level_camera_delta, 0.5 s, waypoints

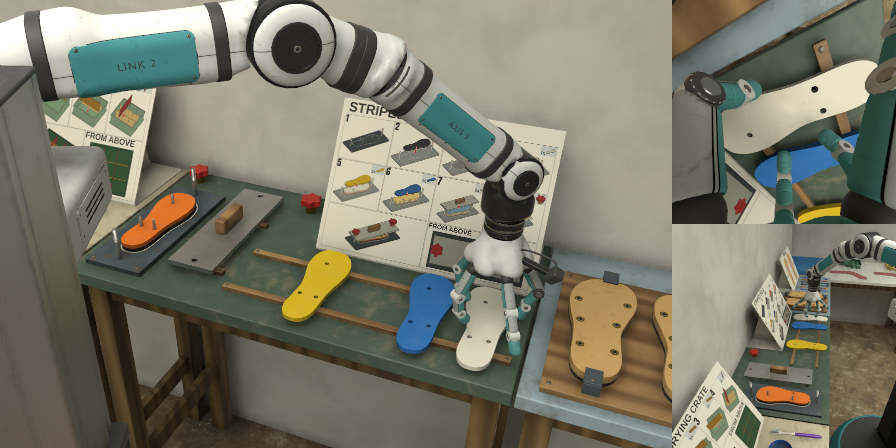R 263 715 915, -1 100 0, -98 -1 20, 80, tips 0 -48 146, 113 -37 129, 28 39 147, -28 39 146, -113 -36 129. Base. Camera 767, 1 52 85, 100 -1 0

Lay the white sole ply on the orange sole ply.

R492519500500500500501t500501500i500500500m500500500r501500500l500500501 B500500500
